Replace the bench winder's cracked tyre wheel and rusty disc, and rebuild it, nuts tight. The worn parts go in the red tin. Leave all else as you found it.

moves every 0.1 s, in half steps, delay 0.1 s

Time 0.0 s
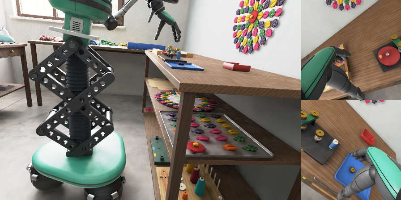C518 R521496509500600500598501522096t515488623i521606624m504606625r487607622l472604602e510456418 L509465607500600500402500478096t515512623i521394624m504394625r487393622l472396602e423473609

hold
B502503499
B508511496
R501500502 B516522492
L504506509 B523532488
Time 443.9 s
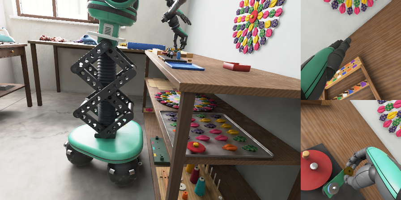C518 R548509566500600500589500546019t515531624i524565625m506564624r490540565l479539558e531440471 L553465643500600500400500493030t556396574i527357597m505347602r482355597l461379588e447399653

R503498501500516500500t508548470i497472488m500476488r500500497l501501498
R503496501500530500500t508547471m503479489r500500497l501501498e503496527
R503496503500538500500t507546472i504472488m502480490r500500497l501501498
R501496506500536500500t506542477i500476491m500481491r500500497l500500498
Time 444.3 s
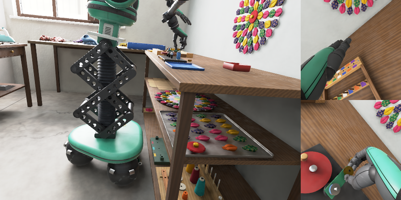C518 R548509566500600500593500536017t515532624i520565625m506562624r490540561l479540555e532440473 L553465643500600500400500493030t556396574i527357597m505347602r482355597l461379588e447399653

R502496504500522500500t506537482i500480493m501485493l500500498
Rt508532485i501483494m502487494r500501497l500500498
R500496504500502500500t507528489i499486496m499488495l500501498
Rt506524491i498489496m500491496
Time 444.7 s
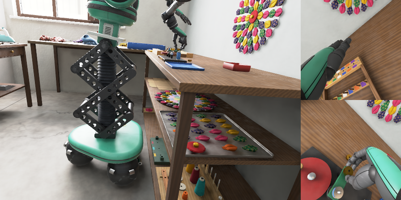C518 R548508566500600500598500520017t512532624i524564625m505563625r490540558l479540553e532441477 L553465643500600500400500493030t556396574i527357597m505347602r482355597l461379588e447399653

Rt506522492m500492496r500501499
R500496504502502499500t507525491i498488496m500490496
R501496506502516499500t509538481i497481493m500483492r499502500
R501496506500528500500t511548470i496474489m500478488r499502500
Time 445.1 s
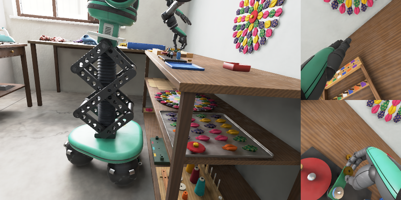C518 R548508566500600500598500519018t512531624i524564625m505563624r490541557l478541551e532441478 L553465643500600500400500493030t556396574i527357597m505347602r482355597l461379588e447399653

R501496506500520500500t512550468i496474488m499476487r499501499
Rt514551468i495473488m500475487
R502494506502502499500t515549469m503480489
Rt514547472m501480490
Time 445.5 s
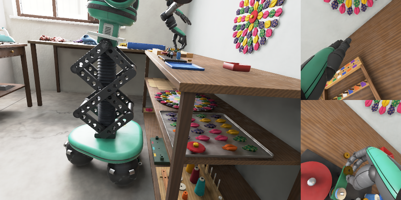C518 R548509566500600500600500506014t511533623i525564625m504560624r490543556l478541551e532442481 L553465643500600500400500493030t556396574i527357597m505347602r482355597l461379588e447399653

R501494513500502500500t513542477i494476490m500483491
R502494510500516500500t512536482i494479492m501487493
R502494510502526499500t513532485i495481493m503490495e500500530
R501494513502520499500t512529488i496483494m500491496
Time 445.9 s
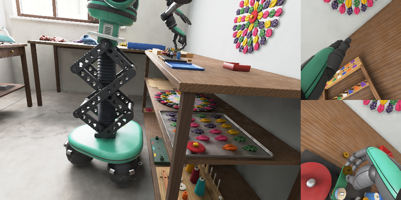C518 R548509566500600499600500500013t511533623i525564625m505559624r489543556l478541551e532443482 L553465643500600500400500493030t556396574i527357597m505347602r482355597l461379588e447399653

Rt513527489i496483494m501492496
R502496510t514526490
hold
Rt512521493i497487496m500493497
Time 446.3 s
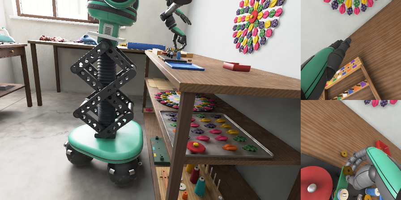C518 R548508566500600500600500492015t510532624i525564625m506560624r489543556l478541551e532443485 L553465643500600500400500493030t556396574i527357597m505347602r482355597l461379588e447399653

Rt504507498i499495499m500498499
Rt499500500i500501500m500501500
Rt500499500m500502500
Rt501499500i500502500m500502500
Rt502499500i500503500m500502500
Rt502498500m500502500
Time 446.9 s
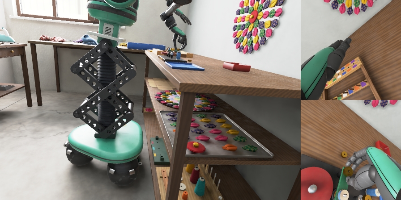C518 R548508567500600500600500492021t508529624i525566626m505564625r489543556l478541551e533443485 L553465643500600500400500493030t556396574i527357597m505347602r482355597l461379588e447399653

Rt503499499i500501500m500501499
Ri500499500
R500498500t502500499
Rt505500501i499498500m502501501r501498510l501498508
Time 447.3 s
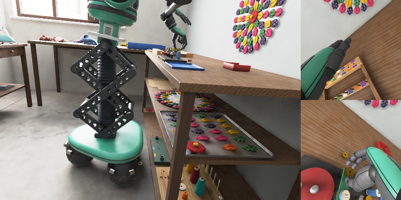C518 R548508567500600500600500492025t510527623i525568626m505566625r489543556l478541551e533442485 L553465643500600500400500493030t556396574i527357597m505347602r482355597l461379588e447399653

Rt505505500i499497499m501499500r501498508l501498507
Rr500499504l500499504
Rl500500499
R501502497500502500500t501502500i500501500r500500499l500500499
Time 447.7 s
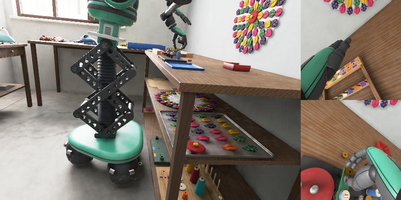C518 R548508567500600500600500492022t515529624i524564625m506567625r490541563l479540557e532442485 L553465643500600500400500493030t556396574i527357597m505347602r482355597l461379588e447399653

R500504496t500498501i500499501m500501501r500499504l500499503
R500504496500502500500i500497501
Rm500501500r500500503
Rt501510498i499496499m500495499
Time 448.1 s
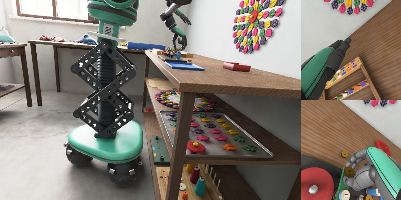C518 R548509567500600500600500490024t515527625i524564626m506567626r490540566l478539559e532443485 L553465643500600500400500493030t556396574i527357597m505347602r482355597l461379588e447399653

Rt503529490i498487495m500486495r500500498l501501498
Rt504536485i497484493m499483493r500500497
R500500500500502500500t502528489i498486495m499488495l501501497
R500498500500514500500t503532486i497484493m499486493r500500497l501500497
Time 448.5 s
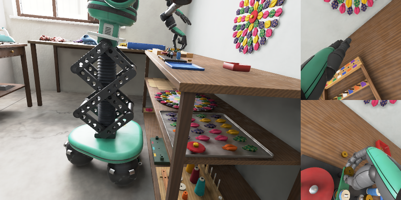C518 R548509567500600500600500490018t516530624i524562625m506564625r490540564l479539558e533443485 L553465643500600500400500493030t556396574i527357597m505347602r482355597l461379588e447399653

R500498500500528500500t504536483i497482493m500483492r500500497
R501498502500534500500r500500497l500500498
R500496500500534500500t507539480i497481492m500481491r500500497l500500498
R502496499500534500500t509541478i497480491m500479490l500500498
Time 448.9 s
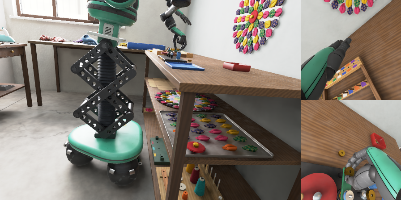C518 R548509567500600500596500471017t512531624i523562625m506565625r490540561l479540555e532445490 L553465643500600500400500493030t556396574i527357597m505347602r482355597l461379588e447399653

R502496499500532500500t510542477m499478489r500501497l500501498e496502530
R502496499500520500500t511539479i496482492m499479489l500501498
Rt512536482i496484494m499481491
Rt513533484i496485494m502484492r499501498l500501499
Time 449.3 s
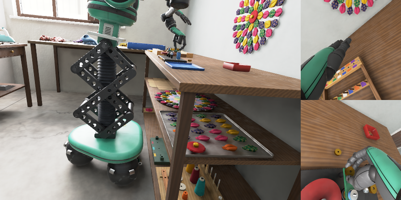C518 R548509567500600500589500454016t509532623i524561624m505565624r490541558l479540552e531446495 L553465643500600500400500493030t556396574i527357597m505347602r482355597l461379588e447399653

Rt513532485i497485494l500501499
R502496499500504500500t513536482i496483492m499482491r500501499
R502496499500516500500t515546472i495477489m499476487r500502499
R502496499500528500500t515548469i495476488m499475486
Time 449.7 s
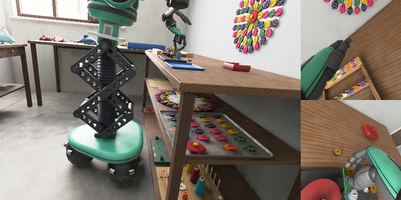C518 R548509567500600500588500452016t510532623i525561624m505564624r490542556l478541551e531446495 L553465643500600500400500493030t556396574i527357597m505347602r482355597l461379588e447399653

R502494499500520500500
R504494500500508500500t516547470
Rt517548469
hold
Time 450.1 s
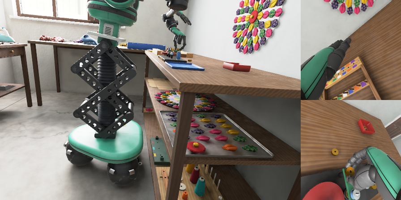C518 R548509567500600500581500442016t509532623i523561624m506564624r490543556l478541551e531448498 L553465643500600500400500493030t556396574i527357597m505347602r482355597l461379588e447399653

R499496498500504500500t518547470i496477489m499476487
R501496497500516500500
R502496499500528500500t519546472m499477488
R504496500500520500500t518544473i491480490
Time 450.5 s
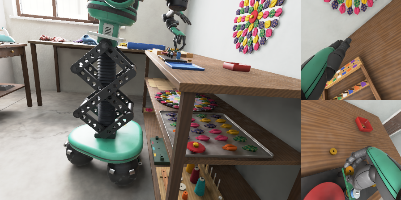C518 R548509567500600500577500436013t510533623i530558624m506564624r490543556l478541551e531448499 L553465643500600500400500493030t556396574i527357597m505347602r482355597l461379588e447399653

Rt518542475i490481491m498478489
R505494502502502499500t518540477i490482491m497479489
hold
Rt515531486i492485493m500485493
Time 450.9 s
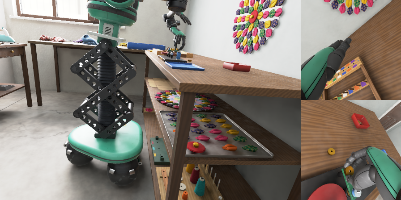C518 R548509567500600500573500431015t511532623i527560624m505564624r490543556l478541551e530449500 L553465643500600500400500493030t556396574i527357597m505347602r482355597l461379588e447399653

Rt505512497i500492498m501494498
Rt498500500i505497499m501500500
Rt498500499i503499499m501501500
Rt498500499i502501499m501502500
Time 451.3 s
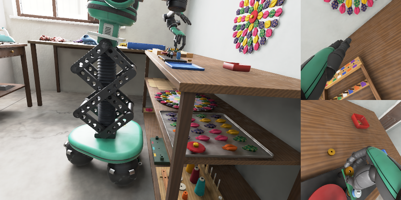C518 R548508567500600500572500431018t511529624i529560624m505565625r490543556l478541551e530449500 L553465643500600500400500493030t556396574i527357597m505347602r482355597l461379588e447399653

Rt500500499m501503500
Rt500499499i501504500m501504500
Rt501499499
Rm500501500
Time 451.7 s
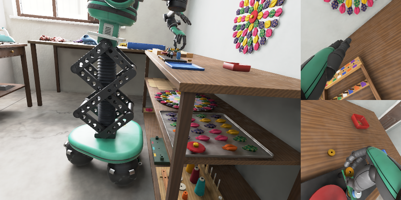C518 R549508567500600500572500431023t510527623i530562624m506569625r490543556l478541551e530449500 L553465643500600500400500493030t556396574i527357597m505347602r482355597l461379588e447399653

Rm500498500
Rm500496499
Rm500496499
R499500498500492500500t501496501i499503501m500501500r500498502l500499501
R497502499499454498500t502497501i497504501m500502501r500499504l500499503
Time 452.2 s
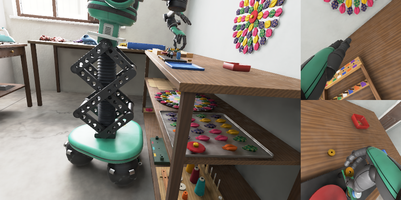C518 R549508567500600500573500432023t511527622i530564624m506567624r490543556l478541551e530449500 L553465643500600500400500493030t556396574i527357597m505347602r482355597l461379588e447399653

R497502497499412498500t503498501i496504501m500503501r500498507e514466433
R498500496500390500500t503500501r500499506l501499505
R498498496500394500500t502501501i496498501m500498500r500499506l501499506e507468410
R497498497502434499500t501504501i498496501m500496500l501499505
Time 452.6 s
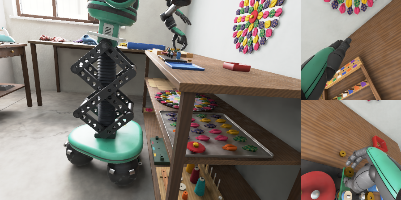C518 R548509567500600500599500490029t514524624i526568625m506569625r490541563l478540556e532444488 L553465643500600500400500493030t556396574i527357597m505347602r482355597l461379588e447399653

R500498500502476499500m500495500
R501500502t501505500i500497500m500496500r500500501
Rt500505500i499500499m500495500
Rt501511497i499493498m500496498
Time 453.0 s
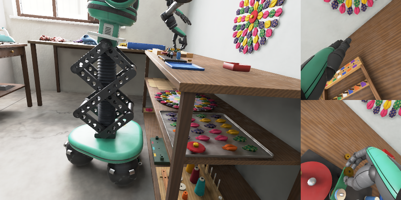C518 R548508567500600500600500510022t514527625i524565626m506565625r490540566l479539559e532441480 L553465643500600500400500493030t556396574i527357597m505347602r482355597l461379588e447399653

Rt504531487i497483494m499486493r500500497l500500498
Rt507547474i496474490m499478488
R500500500500502500500t508547472i496474489m499477488r500500497l501500497
R500498500500514500500t507542478i497476490m499480490r500500497l501501497
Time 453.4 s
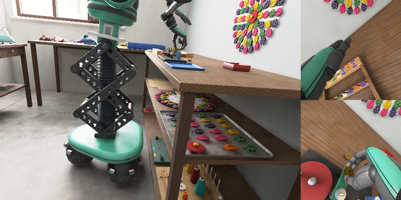C518 R548509567500600500600500509018t514530624i521564625m507563624r490540563l479539558e532442480 L553465643500600500400500493030t556396574i527357597m505347602r482355597l461379588e447399653

R501498502500528500500t506538482i501477492m498482492r500500497
R501498502500534500500t507539480i501476490m499482491r500500497l500500498
R501496502500534500500i500477491r500500497l500500498
R502496504500534500500t508534484i498482493m500485493l500500498e498502536
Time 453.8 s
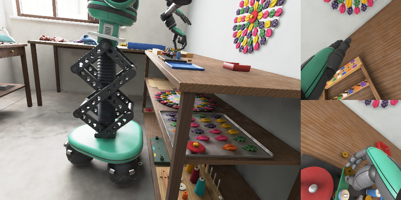C518 R548508567500600500599500490017t511531624i523563625m505563624r490540560l479540555e532443484 L553465643500600500400500493030t556396574i527357597m505347602r482355597l461379588e447399653

R502496504500532500500t509529488i499484495m500487495r500501497l500501498
R502496504500520500500t510526490i498487495m500489495l500501498
R499496503500508500500t512524492i498489497m499490496
Rt512521493i498491497m499491496r499501499l500501499
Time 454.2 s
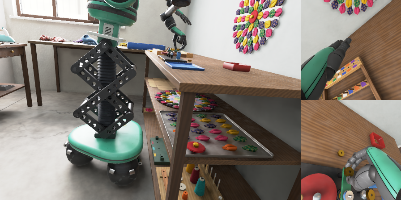C518 R548508567500600500596500472017t508531623i524561625m506564625r490541557l479541552e532444490 L553465643500600500400500493030t556396574i527357597m505347602r482355597l461379588e447399653

Rt513519494i498492497l500501499
R502496504500502500500t513522492i497489496m500489495r500502499
R502496504500516500500t514536484i496482493m500482492r500501500
R502496504500528500500t516548471i495475488m499476487
R502496504500520500500t517550468i495473487m499474486
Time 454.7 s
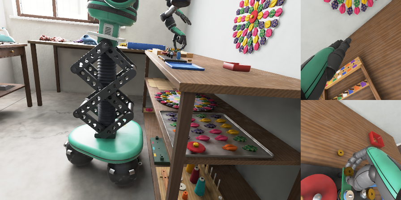C518 R548508567500600500594500467017t509530623i524562625m506564625r490543556l478542551e532445492 L553465643500600500400500493030t556396574i527357597m505347602r482355597l461379588e447399653

Rt519551468i494473487m497472485
Rt520549469i493475488m497473485r500501499
R501496502503502501500t521547472i494476489m499475487
Rt521544476i495479491m498477489
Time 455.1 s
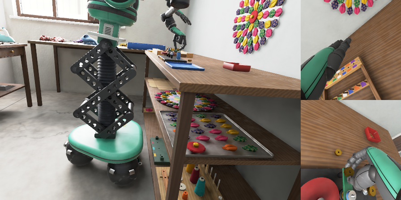C518 R548508567500600499591499459015t506532623i525560625m507563624r490543556l478542551e532446494 L553465643500600500400500493030t556396574i527357597m505347602r482355597l461379588e447399653

R500496504t521540479i494481492m498479490
R501496506500502500500t517530488i493486495m499485494
R504496509500516500500t504510498i495495498m501498499
R505496507500528500500t497499500i499498499m504505501
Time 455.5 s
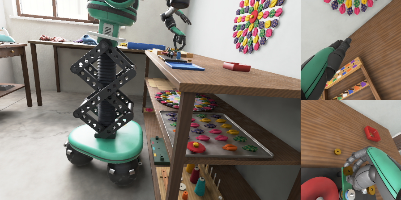C518 R548508566500600500591500458013t509532623i528561626m502559624r490543556l478542551e532446493 L553465643500600500400500493030t556396574i527357597m505347602r482355597l461379588e447399653

R503498507502520499500i500498499
Rm501501500
hold
R501498502500500500500t511510499i496497499m500496499r500497510l501497508
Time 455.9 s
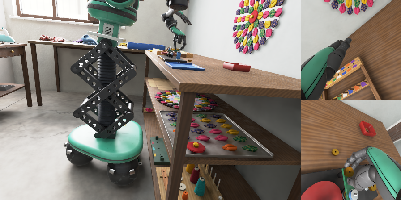C518 R548508567500600500584500446019t505529623i527561625m506566625r490543556l478542551e531448496 L553465643500600500400500493030t556396574i527357597m505347602r482355597l461379588e447399653

Rt508511498i497496499r500499504l500499504
Rt502503500i499499500m500499500r500501500l500500501
R501498502t496499499i502500500m500501500r500503496l500502495
Rt496498500i502501500r500502497l500501496
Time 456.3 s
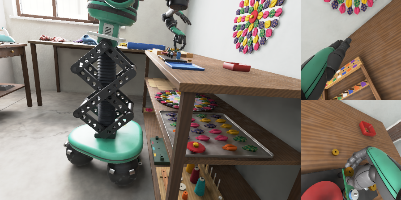C518 R548508567500600500584500446019t509529624i526561625m506566626r490542560l478540555e531448497 L553465643500600500400500493030t556396574i527357597m505347602r482355597l461379588e447399653

Rt497498499i501502499m500502499l500501499
Rt499498500i501503500r500500499l500500499
hold
Rt502499500i500503500r500499500l500499501
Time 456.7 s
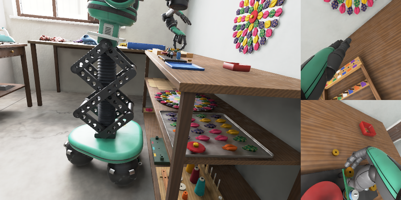C518 R548508567500600500584500446024t505527624i528563625m506568625r490544557l478542551e531447497 L553465643500600500400500493030t556396574i527357597m505347602r482355597l461379588e447399653

Rt506500500i498503500m500499500r500498503l500500503
Rt507501500i497502500m500498500r500497506l501499503
Rt507501500i497501500l501498506
Rt504501500r500500503
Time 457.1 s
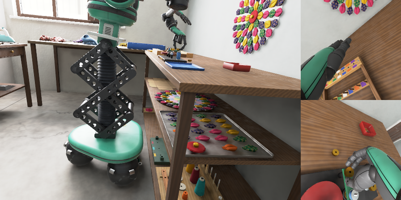C518 R548508567500600500584500446025t511527624i526566625m506568625r490541561l478541554e531447497 L553465643500600500400500493030t556396574i527357597m505347602r482355597l461379588e447399653

Rr500500502
R500500500500494500500t501497500i500503500m501502500r500500502l500500502
R499502498500456500500i500503500e506480465
R498502496500416500500r500500502
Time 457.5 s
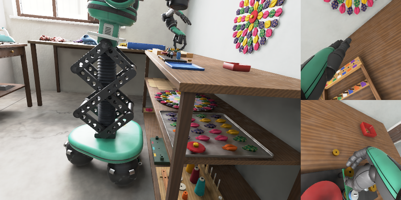C518 R548508567500600500587500451027t514526624i524568625m506568625r490541564l478539559e531447496 L553465643500600500400500493030t556396574i527357597m505347602r482355597l461379588e447399653

R498500494500398500500i499501500m500501500r500499501e508468412
R497498497502402499500t501502500i499498500m500498500r500499501
R497498499502440499500t501508500i500492500m500495500
R500498500502478499500t501509500i500491500
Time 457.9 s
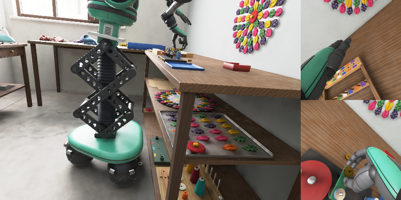C518 R548509566500600500598500518028t514525624i524568625m507568625r490540566l478539559e532441480 L553465643500600500400500493030t556396574i527357597m505347602r482355597l461379588e447399653

R500500500t500503501i500496500m500495500
R498500501500500500500t501500500i499499500m500499500
Rt503521493i498490497m499490496r500500499l501500499
Rt505540481i497480492m499481491r500500497l501500497
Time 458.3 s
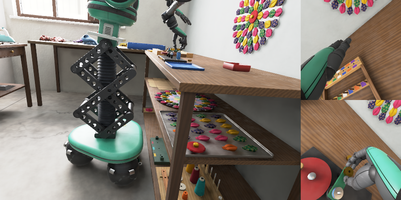C518 R548508567500600500597500522022t515528625i524564626m507565626r490540566l478539559e532441477 L553465643500600500400500493030t556396574i527357597m505347602r482355597l461379588e447399653

Rt508551468i496472487m498474485
R500498500500502500500t508549469r500500497
R501498502500514500500t506545475i496475489m498477488r500500497l501500498
R501498502500528500500t505538481i497478491m499480491l501501498
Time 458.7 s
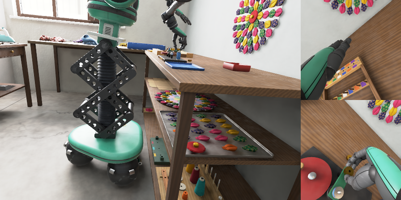C518 R548509567500600500598500520017t515531624i523563625m507564625r490540562l479539556e532441477 L553465643500600500400500493030t556396574i527357597m505347602r482355597l461379588e447399653

R501498502500534500500t507539480r500500497l500501498e501500532
R499496503500534500500t508542478i501476490m497479490r500500497l500500498
R500496504500534500500i496478491l500500498
R501496506500532500500t508537482i495480492m498483492r500501498l500501498
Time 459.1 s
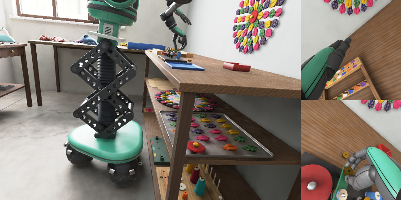C518 R548508566500600500600500496016t512531624i525563625m505562624r491540559l479540553e532442483 L553465643500600500400500493030t556396574i527357597m505347602r482355597l461379588e447399653

R501496506500520500500t509533485i496482493m501486494
Rt511532486m502487494r499501498l500501499
Rt512530487i497484494r499501499l500501499
Rt512529488i498484494m500487494
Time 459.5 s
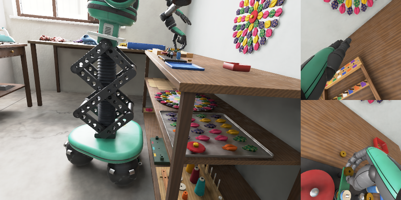C518 R548508567500600500599500484017t509531623i523562625m506563625r490541557l479541552e532444487 L553465643500600500400500493030t556396574i527357597m505347602r482355597l461379588e447399653

R500496504500502500500t513534485i497482493m499484493r500502499
R501496506500516500500t514547472i496474488m499477488
R502496506501526502500t515549469i495473487m499476486
R502496504501520502500t517551467i496470486m500473486
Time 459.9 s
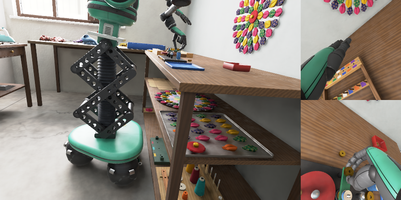C518 R548508567500600500597500477016t507531623i521562625m503563625r490542556l478542551e532444489 L553465643500600500400500493030t556396574i527357597m505347602r482355597l461379588e447399653

Rt520551467
hold
Rt520550469i495474487m499475486
R500496504502504499500t515539482i496481492m499481491
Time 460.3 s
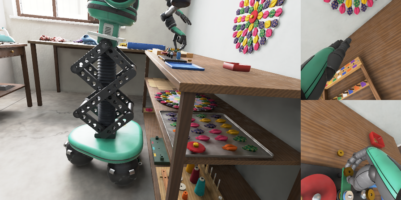C518 R548508567500600500596500471015t507531623i525560625m506562625r490543556l478542551e532445490 L553465643500600500400500493030t556396574i527357597m505347602r482355597l461379588e447399653

R500496504502516499500t506514497i499493498m500493498
R500496504500528500500t500501500i501499500m500499500e497502528
R500498504500520500500i499500500
R499498503500508500500
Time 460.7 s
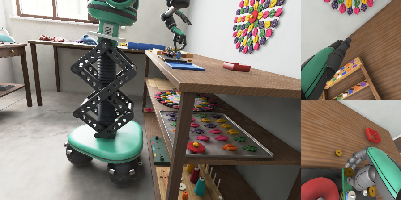C518 R549508567501600500591499459018t504529624i526560625m506564626r490543556l478542551e532446493 L553465643500600500400500493030t556396574i527357597m505347602r482355597l461379588e447399653

Rt511506501i498499500m500498499r500498510l500497509
Rt512514498i498494499m500493498r500498508l501498507
Rt508515497i498494498m500493497r500500503l500500502
Rt501505499i500497499m500497499r500502497l501500497
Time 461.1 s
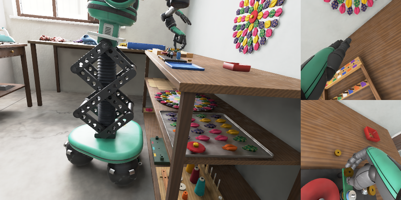C518 R548508567501600500591499457018t506530624i524561626m506565626r490541564l479539558e532445494 L553465643500600500400500493030t556396574i527357597m505347602r482355597l461379588e447399653

Rt498499499i501500499m499500500r500501494l500500496
Rt499497500i501501500m500501500l500501497
Rt500497500i500502500m500502500r500500497l500501498
Rt500497500i500503500m500503500
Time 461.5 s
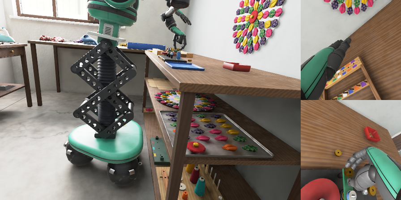C518 R548508567501600500590499457021t504528624i525562625m506566626r490542558l478540553e532445494 L553465643500600500400500493030t556396574i527357597m505347602r482355597l461379588e447399653

Ri500503500m500503500l500501499
Rt501499500i500503500m500501500
R500500500t506500500i499502500m500499499r500499504l500499503
Rt508501501m500498499l500499503
